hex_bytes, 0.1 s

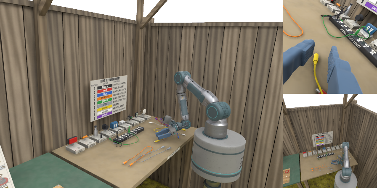R 166 723 1619, -92 37 -14, -20 -12 97, 34. Base. Camera 1619, 1 23 97, 100 -5 0

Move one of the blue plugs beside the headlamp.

7F08867B68CF8207ABA03800800800
